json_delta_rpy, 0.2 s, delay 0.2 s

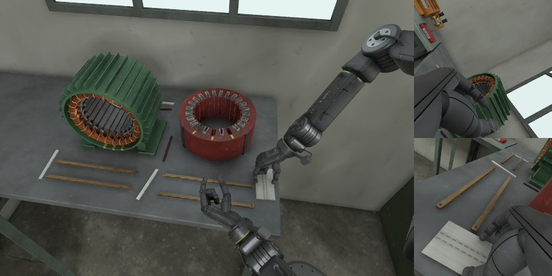R 403 -92 15, -17 25 -95, 82 57 0, 28, tips 13 10 105, 13 64 106, 6 37 57, -8 34 52, -18 34 47. L 461 103 192, 66 -66 36, -71 -71 0, 11, tips 12 -24 105, 12 -57 106, 5 -36 62, -8 -33 56, -18 -33 50. Base. Camera 248 386 742, 42 -52 -75, -78 -63 0

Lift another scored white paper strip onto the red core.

{"right": {"position": {"x": -0.6, "y": -0.3, "z": 17.2}, "grip": 0.16}}
